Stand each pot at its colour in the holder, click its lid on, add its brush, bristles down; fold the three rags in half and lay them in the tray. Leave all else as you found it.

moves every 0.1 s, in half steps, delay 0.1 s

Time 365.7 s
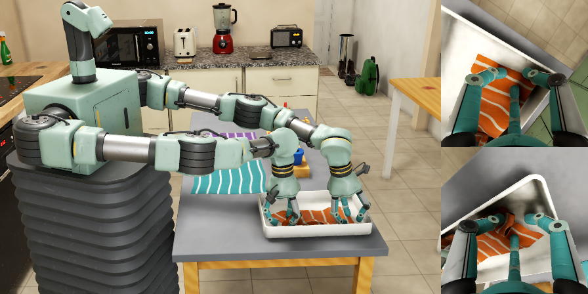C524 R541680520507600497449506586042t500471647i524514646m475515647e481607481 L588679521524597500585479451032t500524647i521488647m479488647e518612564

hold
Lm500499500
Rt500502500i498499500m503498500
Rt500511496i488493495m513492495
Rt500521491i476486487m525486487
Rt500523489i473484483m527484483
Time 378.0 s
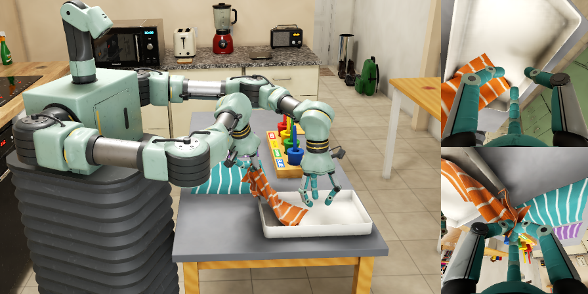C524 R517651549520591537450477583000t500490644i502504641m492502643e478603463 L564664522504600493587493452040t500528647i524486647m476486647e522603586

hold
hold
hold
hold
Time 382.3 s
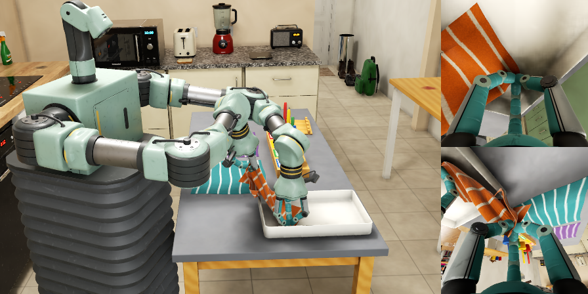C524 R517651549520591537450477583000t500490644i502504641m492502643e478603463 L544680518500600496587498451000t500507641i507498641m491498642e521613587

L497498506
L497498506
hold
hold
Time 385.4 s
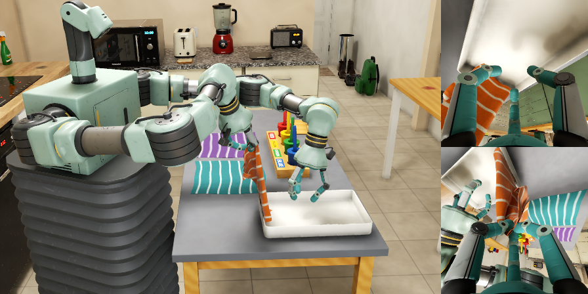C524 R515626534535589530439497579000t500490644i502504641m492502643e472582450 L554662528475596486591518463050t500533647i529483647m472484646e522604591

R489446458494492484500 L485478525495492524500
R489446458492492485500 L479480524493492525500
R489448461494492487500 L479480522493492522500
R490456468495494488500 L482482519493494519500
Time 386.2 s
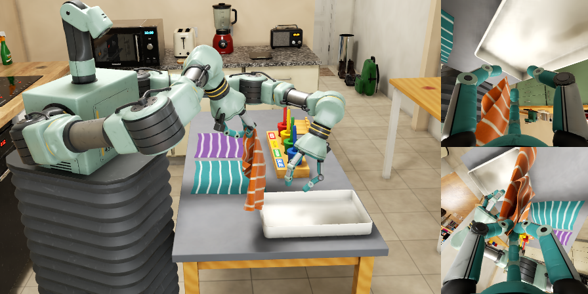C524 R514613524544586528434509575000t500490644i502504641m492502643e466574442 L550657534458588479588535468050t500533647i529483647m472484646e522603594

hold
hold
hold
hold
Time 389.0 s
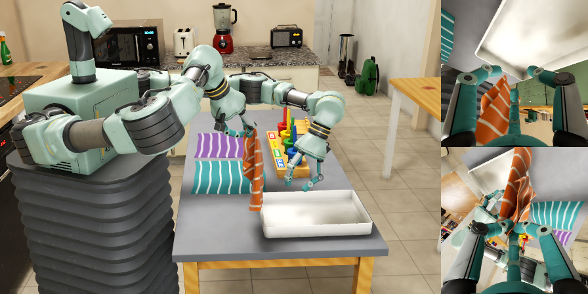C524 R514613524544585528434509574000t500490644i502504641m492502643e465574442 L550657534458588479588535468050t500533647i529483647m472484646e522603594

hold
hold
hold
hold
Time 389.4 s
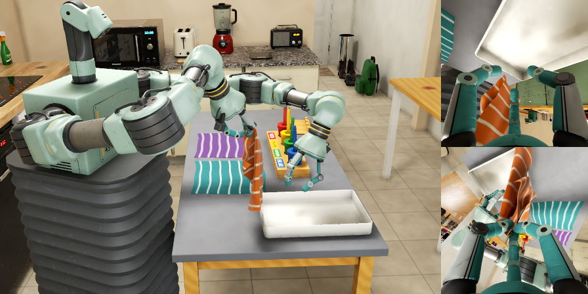C524 R514613524544585528434509574000t500490644i502504641m492502643e465574442 L550657534458588479588535468050t500533647i529483647m472484646e522603594

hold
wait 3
R496498498499498499500
R496498498499496499500
R496498498499494499500
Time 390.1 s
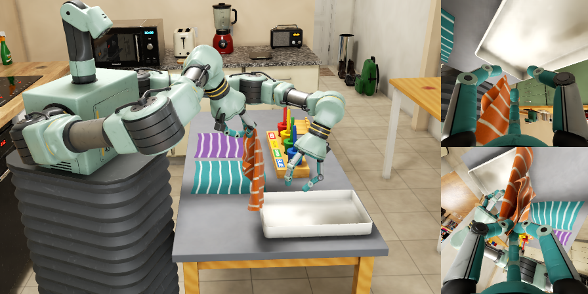C524 R514613524544585528433510574000t500490644i502504641m492502643e465573442 L550657534458588479588535468050t500533647i529483647m472484646e522603594

R496498498499494499500
R497498500499494499500
R497496500497494497500
hold
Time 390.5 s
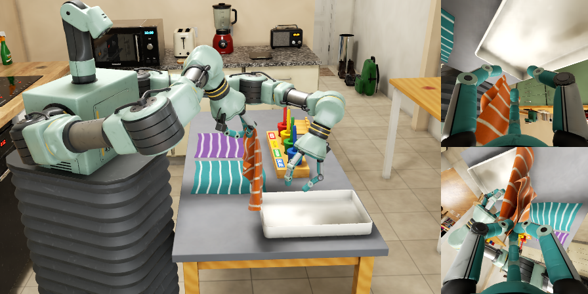C524 R514613524543585529431511571000t500490644i502504641m492502643e465574442 L550657534458588479588535468050t500533647i529483647m472484646e522603594

R496496498497494497500
R496498498499494499500
R496498498499494499500
R497498497499494499500
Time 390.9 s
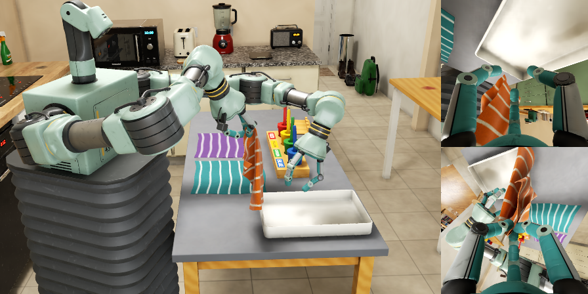C524 R513613524543585529429513569000t500490644i502504641m492502643e465574441 L550657534458588479588535468050t500533647i529483647m472484646e522603594

R497496497499494499500
R496496498499494499500
R497496500499494499500
R497498500497494497500
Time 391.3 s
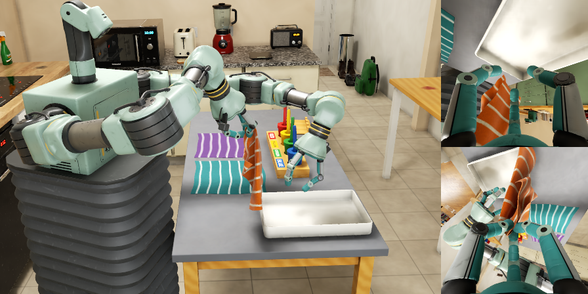C524 R513613524543585530426514566000t500490644i502504641m492502643e465574441 L550657534458588479588535468050t500533647i529483647m472484646e522603594

R497498500497494497500
R496498498497494497500
R496496498499494499500
R496496498499494499500
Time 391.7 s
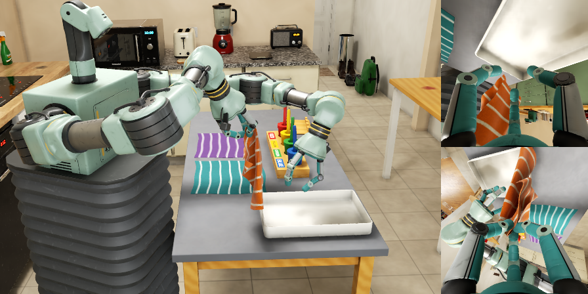C524 R514613524543585530424516563000t500490644i502504641m492502643e465573441 L550657534458588479588535468050t500533647i529483647m472484646e522603594

R496496498499494499500
R496498498499494499500
R497498500499494499500
R497498500499494499500
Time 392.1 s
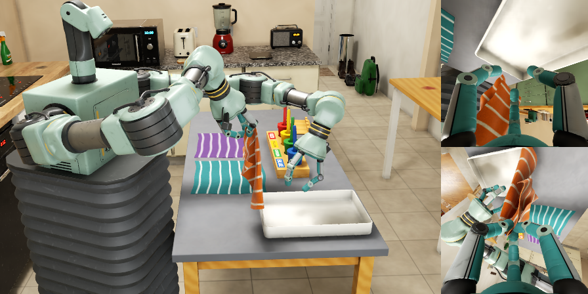C524 R513613524543585531422517560000t500490644i502504641m492502643e465574441 L550657534458588479588535468050t500533647i529483647m472484646e522603594

R497496500499494499500
R496496498499494499500
R496496498497494497500
hold
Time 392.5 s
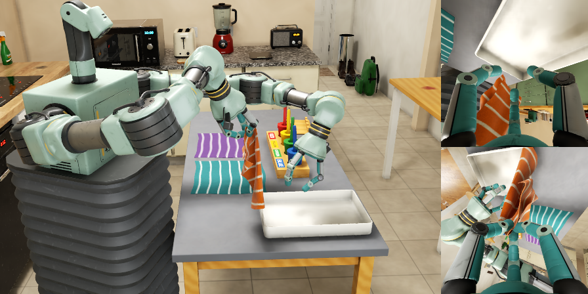C524 R513613524542585532420518557000t500490644i502504641m492502643e465574440 L550657534458588479588535468050t500533647i529483647m472484646e522603594

R496498498497494497500
hold
R499498499499494499500
R499498499499494499500
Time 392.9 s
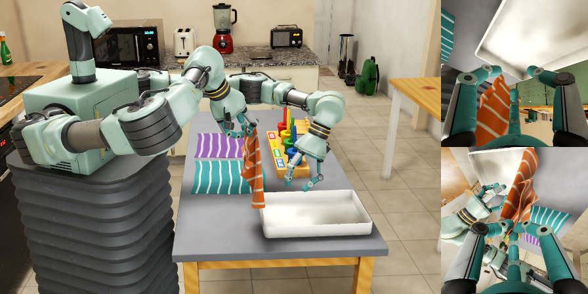C524 R513613524542585532419520555000t500490644i502504641m492502643e464573440 L550657534458588479588535468050t500533647i529483647m472484646e522603594

R499496499499494499500
R496496498499494499500
R496496498499494499500
R496496498499494499500
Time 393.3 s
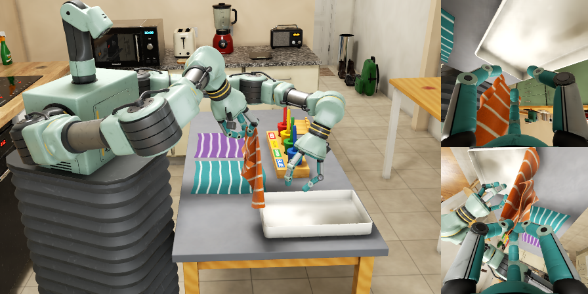C524 R514613524542585533417521552000t500490644i502504641m492502643e464573440 L550657534458588479588535468050t500533647i529483647m472484646e522603594

R496498498497494497500
R496498498497494497500
R496498498497494497500
R497496500499494499500
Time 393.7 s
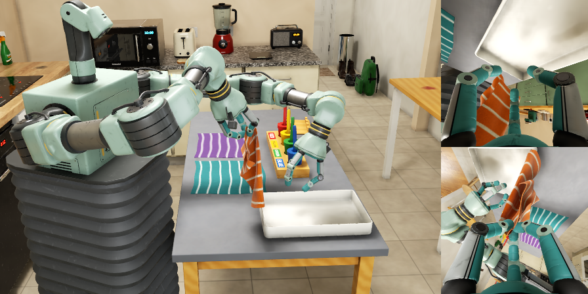C524 R513613524541585533415523548000t500490644i502504641m492502643e464573440 L550657534458588479588535468050t500533647i529483647m472484646e522603594

R497496500499494499500
R497496500499494499500
R496498498499494499500
R496498498499494499500
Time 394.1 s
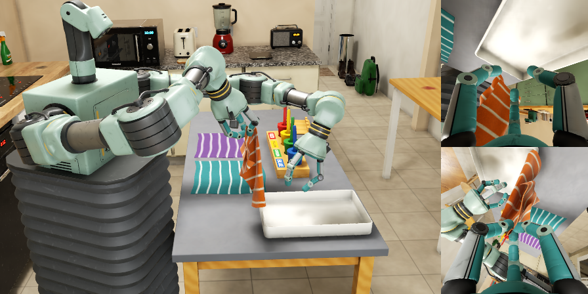C524 R513613524541585533414524545000t500490644i502504641m492502643e464573440 L550657534458588479588535468050t500533647i529483647m472484646e522603594

R496498498499494499500
R496496498499494499500
R496496498499494499500
R497496500497494497500
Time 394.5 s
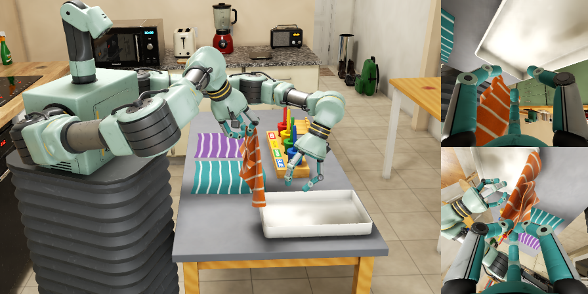C524 R513613524540585534413525542000t500490644i502504641m492502643e464573439 L550657534458588479588535468050t500533647i529483647m472484646e522603594

hold
R497498500497494497500
R496498498499494499500
R496498498499494499500
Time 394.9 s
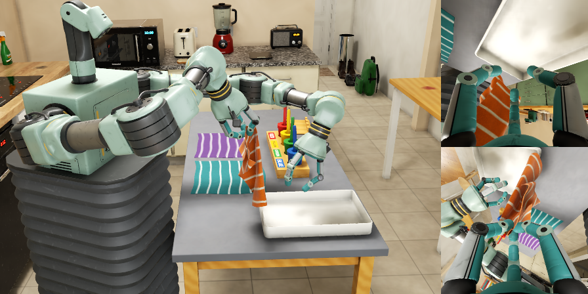C524 R513613524540585534412526539000t500490644i502504641m492502643e464573439 L550657534458588479588535468050t500533647i529483647m472484646e522603594

R497496497499494499500
R497496497499494499500
R496496498499494499500
R496498498499494499500
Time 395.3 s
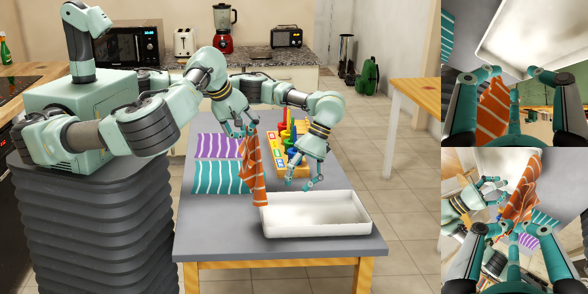C524 R513613524540585535410527535000t500490644i502504641m492502643e464573439 L550657534458588479588535468050t500533647i529483647m472484646e522603594

R497498500499494499500
R497498500497494497500
R497498500497494497500
R496496498497494497500
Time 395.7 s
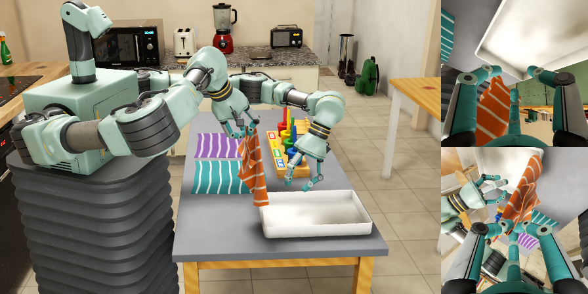C524 R513613524539585535410529532000t500490644i502504641m492502643e464573439 L550657534458588479588535468050t500533647i529483647m472484646e522603594

R496496498499494499500
R496496498499494499500
R497496500499494499500
R497498500499494499500
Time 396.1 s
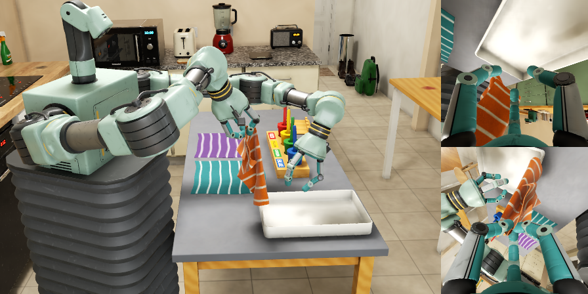C524 R513613524539585536409530528000t500490644i502504641m492502643e463573439 L550657534458588479588535468050t500533647i529483647m472484646e522603594

R497498500499494499500
R497498500499494499500
R496496498499494499500
R496496498497494497500
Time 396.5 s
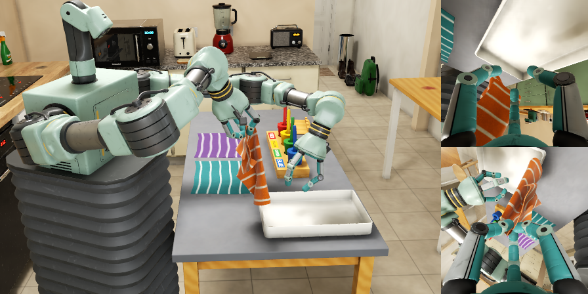C524 R513613524538585536408531525000t500490644i502504641m492502643e463573439 L550657534458588479588535468050t500533647i529483647m472484646e522603594

hold
R497496500497494497500
R497498500499494499500
R497498500499494499500
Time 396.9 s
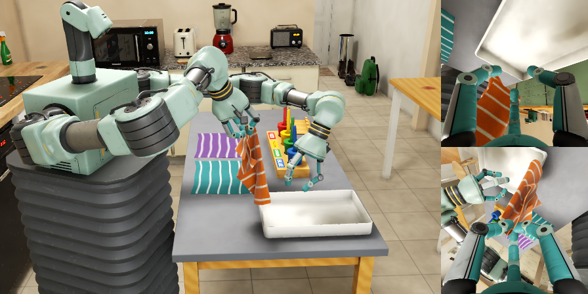C524 R513612524538585536408532521000t500490644i502504641m492502643e463573439 L550657534458588479588535468050t500533647i529483647m472484646e522603594

R496498498499494499500
R496496498499494499500
R496496498499494499500
R497496500499494499500
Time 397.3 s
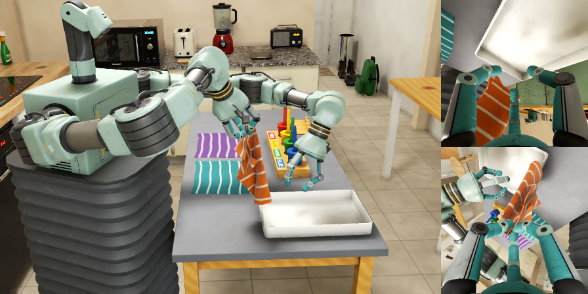C524 R513612524537585537407533518000t500490644i502504641m492502643e463573439 L550657534458588479588535468050t500533647i529483647m472484646e522603594

R497496500497494497500
R497498500497494497500
R497498500497494497500
R496498498499494499500
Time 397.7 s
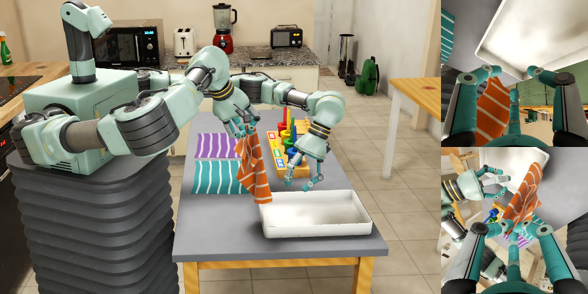C524 R513612524537585537407534514000t500490644i502504641m492502643e463573439 L550657534458588479588535468050t500533647i529483647m472484646e522603594

hold
hold
hold
hold
hold
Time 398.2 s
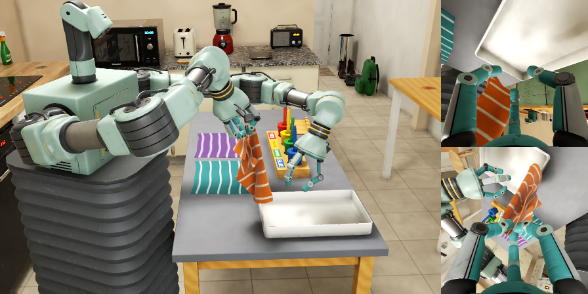C524 R513612524537585537407534512000t500490644i502504641m492502643e463573439 L550657534458588479588535468050t500533647i529483647m472484646e522603594

R497496500499498499500
R497496500499496499500
R497496500499494499500
R496498498499494499500
R496498498499494499500
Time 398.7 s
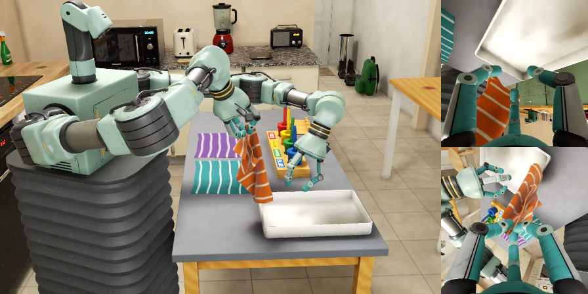C524 R513612524536585538407535509000t500490644i502504641m492502643e463573439 L550657534458588479588535468050t500533647i529483647m472484646e522603594

R496498498499494499500
R497498500499494499500
R497496500497494497500
R497496500497494497500
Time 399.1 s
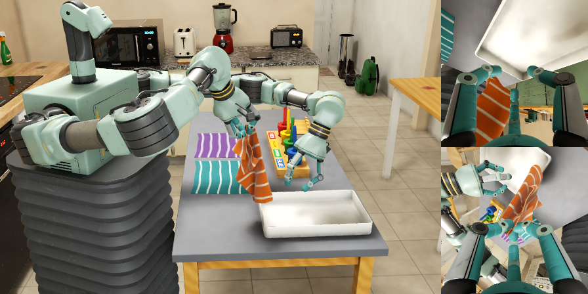C524 R513612524535585538407536506000t500490644i502504641m492502643e463573439 L550657534458588479588535468050t500533647i529483647m472484646e522603594

hold
R496498498499494499500
R496498498499494499500
R496498498499494499500
